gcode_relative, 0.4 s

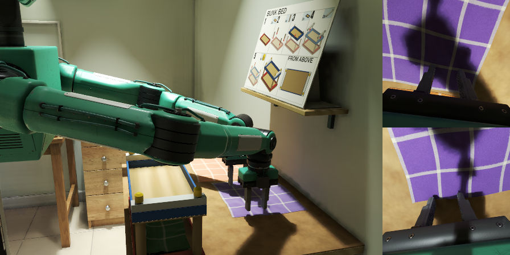R 736 -183 32, 0 -1 -100, 100 0 0, 43. L 743 -9 33, 0 1 -100, -100 0 0, 43. Base. Camera 346 -995 518, 21 94 -26, 98 -22 0

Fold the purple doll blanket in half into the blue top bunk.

T1 G91 G1 X-0.4 Y0.5 Z-2.0
T2 G91 G1 X-0.6 Y-0.3 Z-1.5 A0.0 B0.1 C-0.3 S42.6
